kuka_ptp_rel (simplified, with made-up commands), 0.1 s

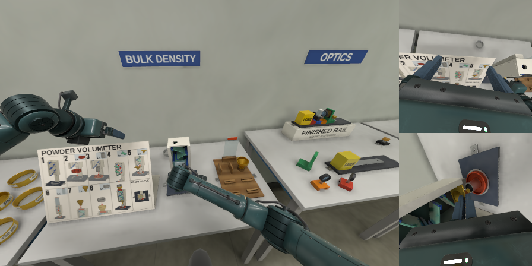R joints 45 -1 -67 84 4 -81 -29, 531 85 113, 67 9 -73, -73 -10 -68, 4. L joints 52 70 -34 121 60 -80 -141, 508 336 344, 70 0 -72, -2 -100 -1, 106. Torso joints 377. Base. Camera 119 0 606, 84 0 -54, 0 -100 0

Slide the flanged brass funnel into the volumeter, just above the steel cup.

R: GRIP(19.1)
